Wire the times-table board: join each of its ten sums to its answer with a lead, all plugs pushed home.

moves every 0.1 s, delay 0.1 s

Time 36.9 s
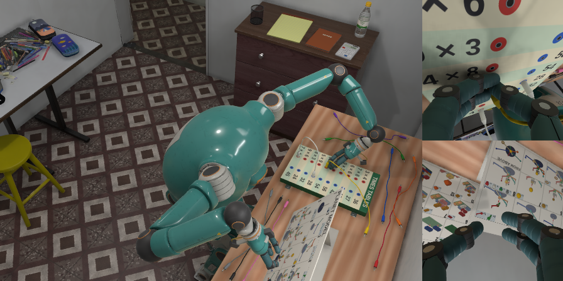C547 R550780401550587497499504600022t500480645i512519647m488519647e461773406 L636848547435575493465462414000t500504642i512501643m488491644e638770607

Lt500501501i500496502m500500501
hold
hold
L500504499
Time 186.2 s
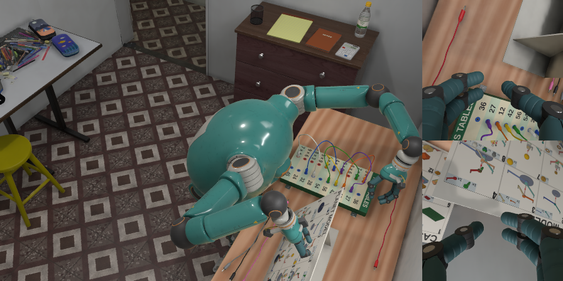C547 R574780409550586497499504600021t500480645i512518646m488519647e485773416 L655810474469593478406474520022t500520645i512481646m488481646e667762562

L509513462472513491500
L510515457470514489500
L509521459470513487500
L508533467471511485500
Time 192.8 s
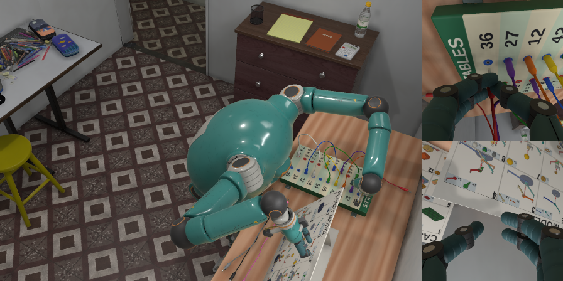C547 R574780409550586497499504600021t500480645i512518646m488519647e485773416 L656838507521582553417486554000t500505644i512498644m488488647e659761544

L501503500499500500500
L501506501498500499500
L501506502
L501506502499500500500
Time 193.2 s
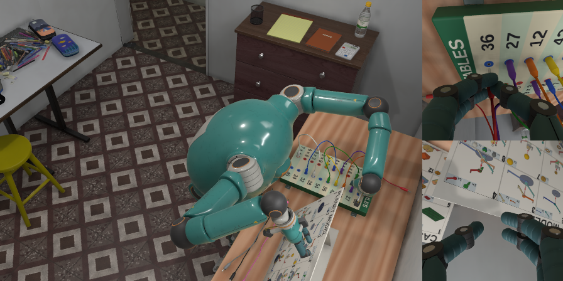C547 R574780409550586497499504600021t500480645i512518646m488519647e485773416 L656839507521583552417488554000t500506644i512498644m488488647e660762544

L501506502
L501505503
L501505502
L500505500
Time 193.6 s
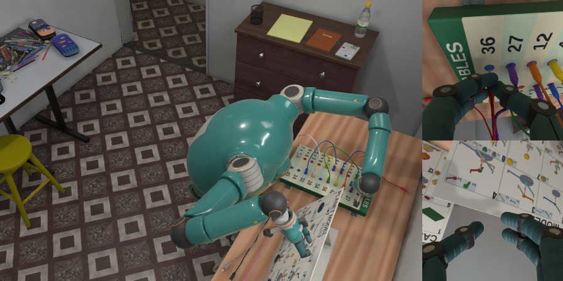C547 R574780409550586497499504600021t500480645i512518646m488519647e485773416 L657842508521583551417488554000t500506644i512498644m488488647e660763545

hold
hold
L500501500
hold
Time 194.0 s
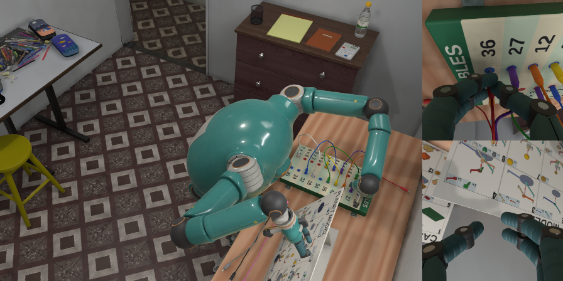C547 R574780409550586497499504600021t500480645i512518646m488519647e485773416 L657843508521583551417488554000t500505644i512498644m488488647e660764545

hold
L500504500
L500508500
L500511501
L499513502500500501500t500491496i500505498m500515494
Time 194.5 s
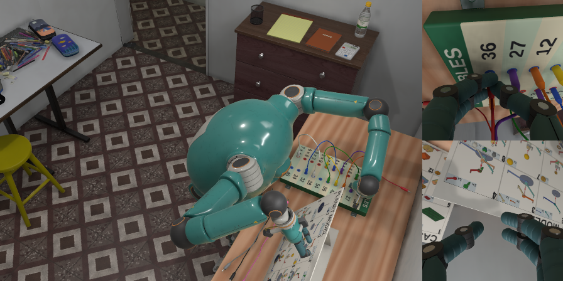C547 R574780409550586497499504600021t500480645i512518646m488519647e485773416 L657844508521583551417488554000t500505644i512498644m488488647e661765545

L499512503t500488494i500506497m500516493
L500512503t500487493i500508496m500518492
Lt500484491i500510495
Lt500482490i500511494m500520491
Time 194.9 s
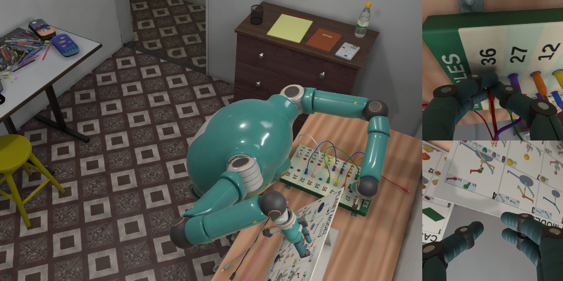C547 R574780409550586497499504600021t500480645i512518646m488519647e485773416 L656846508522583551417488554000t500504643i512499644m488488647e661766544

Lt500481489m500521491
Li500511494
L500510502t500486493i500508496m500516494
L500505501t500495498i500503499m500506498
L500500500500500500500t500501500i500499500m500499500
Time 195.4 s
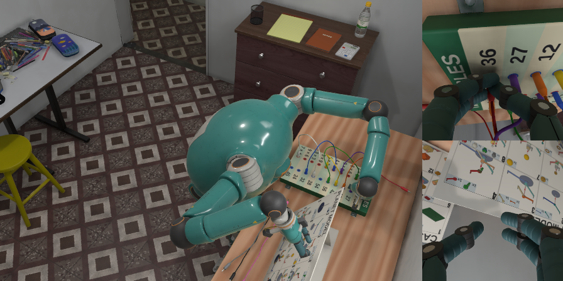C547 R574780409550586497499504600021t500480645i512518646m488519647e485773416 L656846508522583551417488554000t500504643i512500644m488488646e661766544

L500500500t500502500i500498500m500498500
L500500500t500503500i500497500m500497500
L500500499t500504500i500496500m500496500
L500499498t500510502i500486502m500492500
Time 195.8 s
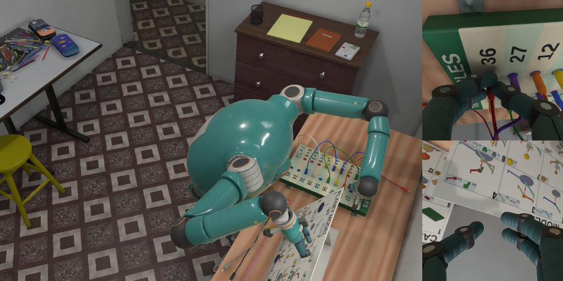C547 R574780409550586497499504600021t500480645i512518646m488519647e485773416 L656846508522583551417488554000t500507643i512497644m488485647e661766544

L499496495t500511502i500486502m500495500
L497489490t500509502i500488502m500498500
L491473476m500501500
L485457462499500500500t500503501e476477474
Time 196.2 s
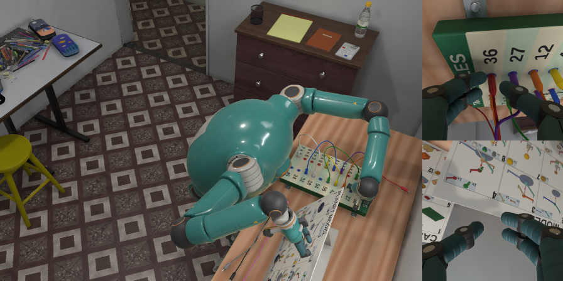C547 R574779409550586497499504600021t500480645i512518646m488519647e485773416 L655842504522583551417488554019t500518645i512484646m488480647e660765542

L482447459497500500500t500502500i500498500e470466475
L484442465494501499500e474465486
L489438476490501499500e483465502
L493435489488500499500e491463517
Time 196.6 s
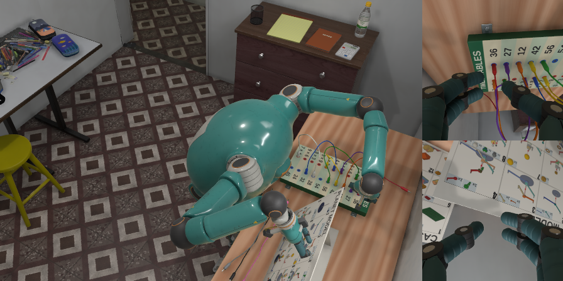C547 R574780409550586497499504600021t500480645i512518646m488519647e485772416 L648818488523586545417493555022t500520645i512481646m488481647e649753533

L500435509487500499500e501462536
L505439528486500498500e509463555
L510451545485500498500e515472571
L513462556484501499500e519486582
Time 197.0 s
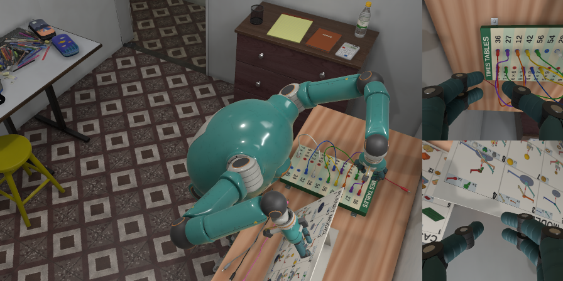C547 R574780409550586497499504600021t500480645i512518646m488519647e485773416 L649791494525593526417507556022t500520645i512481646m488481647e648736549

L516474563484501499500e517498590
L517483566484500498500e509507595
L516491568484500499500e500518597
L516495569484500499500e493531596
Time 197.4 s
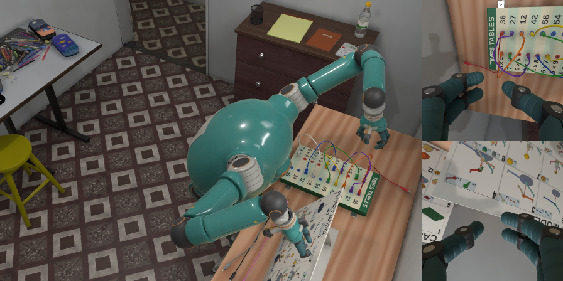C547 R574780409550586497499504600021t500480645i512518646m488519647e485773416 L656781521527596501418523553022t500520645i512481646m488481647e655734588

L517498569484500499500e485543592
L518500570485500499500
L517501570486499499500
L516500569487500499500
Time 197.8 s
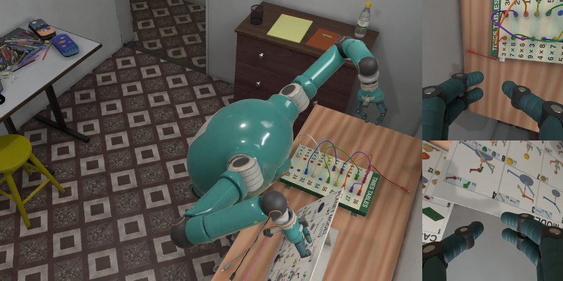C547 R574780409550586497499504600021t500480645i512518646m488519647e485772417 L663779551529593478419536547022t500520645i512481646m488481647e647751629

L517500569488500500500e444544553
L516501566489500500500e449542538
L512501549493500500500e465529522
L508500530497500499500
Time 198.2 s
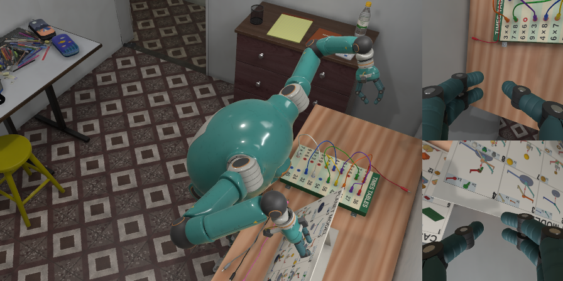C547 R574780409550586497499504600021t500480645i512518646m488519647e485773416 L670780577529588462420544540022t500520645i512481646m488481647e624770654

L504500513
L501501504500499500500
hold
hold
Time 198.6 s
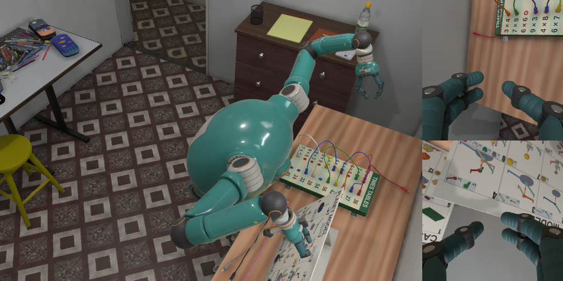C547 R574780409550586497499504600021t500480645i512518646m488519647e485773416 L672780585530586459420546538022t500520645i512481646m488481647e618774657

hold
B499502500
B498504500
B497507500
B496510500
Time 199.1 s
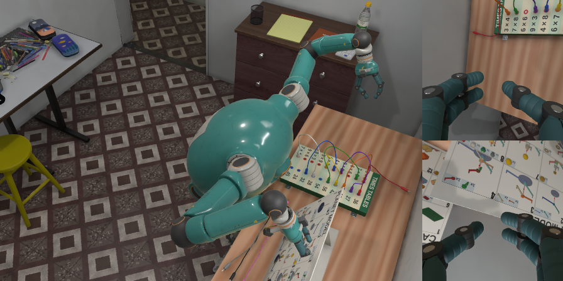C547 R574780410550586497499504600021t500480645i512518646m488519647e485773417 L672780586530587460420545538022t500520645i512481646m488481647e618774658

B495512500
B494515500
B493518500
B491520500
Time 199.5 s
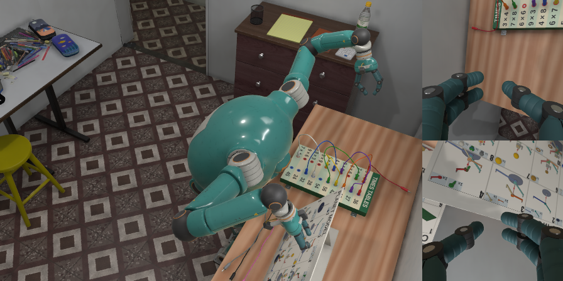C547 R575780417550586497499504600021t500480645i512518646m488519647e486773423 L673780592530587460420545538022t500520645i512481646m488481647e619774663

B490522500
B489525500
B489527500
B488529500
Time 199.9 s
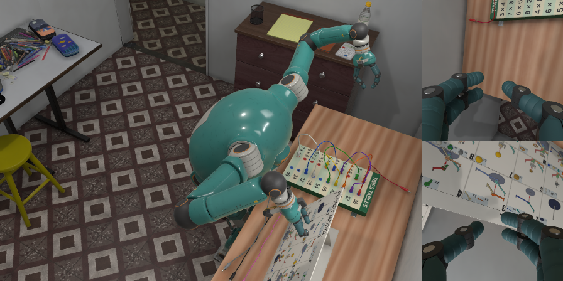C547 R576780428550586497499504600021t500480645i512518646m488519647e487773434 L674780603530587460420545538022t500520645i512481646m488481647e620774674

B487531500
B486533500
B485534500
B485535500
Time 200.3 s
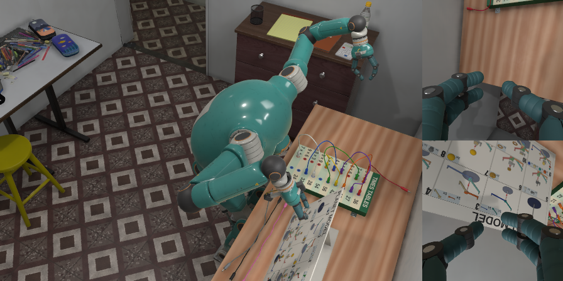C547 R578780443550586497499504600021t500480645i512518646m488519647e488773448 L675780619530587460420545538022t500520645i512481646m488481647e622774689

B485536500
B484537500
L500500500 B484538500
B484539500
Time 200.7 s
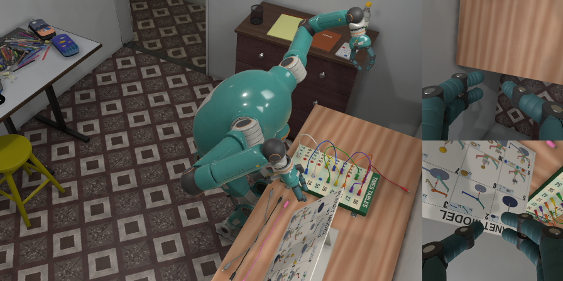C547 R580780461550586497499504600021t500480645i512518646m488519647e490773466 L677780636530587460420545538022t500520645i512481646m488481647e623774706

B483539500
B483539500
B483539500
B484539500
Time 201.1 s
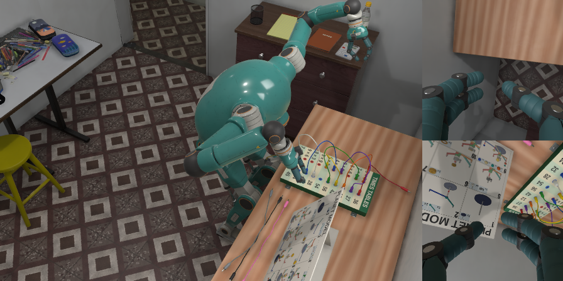C547 R581780479550586497499504600021t500480645i512518646m488519647e492773484 L679780655530587460420545538022t500520645i512481646m488481647e625774725

B484538500
B484537500
B484537500
B485536500
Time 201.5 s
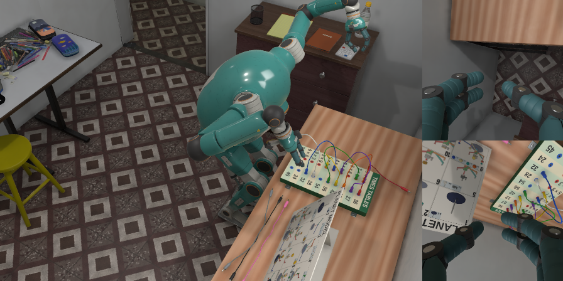C547 R583780498550586497499504600021t500480645i512518646m488519647e494773503 L681780673530587460420545538022t500520645i512481646m488481647e627774743

B486534500
B486533500
B486531500
B487529501
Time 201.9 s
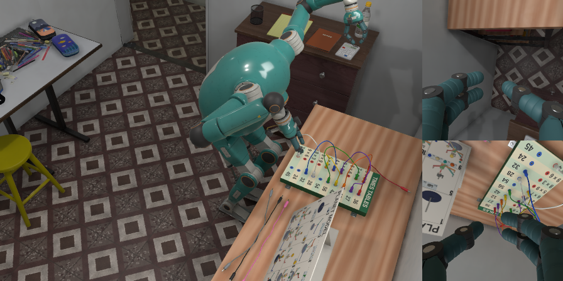C547 R585780514550586497499504600021t500480645i512518646m488519647e496773519 L683780690530587460420545538022t500520645i512481646m488481647e629774760

B488528501
B490526500
B491523499
B491521500
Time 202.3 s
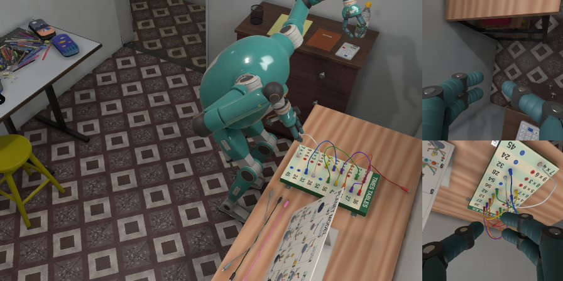C547 R587779527550586497499504600021t500480645i512518646m488519647e497773533 L684780703530586460419546538022t500520645i512481646m488481647e630774773

B492518500
B493516500
B494513500
B495511500
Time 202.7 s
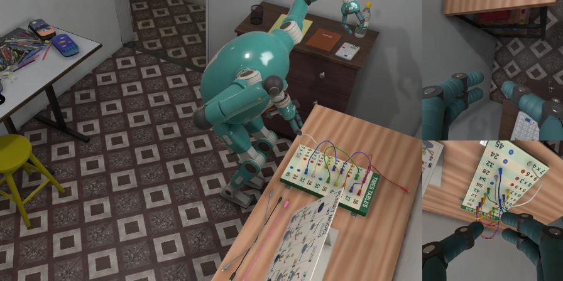C547 R587780535550586497499504600021t500480645i512518646m488519647e498773542 L685780711530586460419545538022t500520645i512481646m488481647e631774782

B497508500
B498505500
hold
hold
